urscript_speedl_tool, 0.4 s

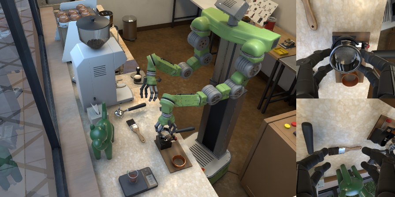R 25 1145 1324, -10 87 -48, 61 -33 -72, 70, tips 18 -44 146, 18 43 147, -18 43 147, -18 -43 146. L 132 1192 1064, 1 100 1, 94 -1 33, 55, tips 19 36 146, 18 -36 146, -18 -33 146, -18 34 146. Base. Camera 1321, 1 66 75, 100 -2 0

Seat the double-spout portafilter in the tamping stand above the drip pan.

speedl(in_tool([0.000, 0.000, 0.000, 0.00, 0.00, 0.00]), a=5) # right
rq_move(113) # right
set_thumb([0.000, 0.000, 0.000]) # right
set_index([0.000, 0.000, 0.000]) # right
set_middle([0.000, 0.000, 0.000]) # right
set_ring([0.000, 0.000, 0.000]) # right
speedl(in_tool([0.000, 0.000, 0.064, 0.00, 0.00, 0.00]), a=5) # left
rq_move(172) # left
set_thumb([0.000, 0.049, 0.020]) # left
set_index([-0.003, -0.065, 0.035]) # left
set_middle([-0.003, -0.063, 0.034]) # left
set_ring([-0.003, 0.061, 0.032]) # left
set_base([0.000, 0.000, 0.000])
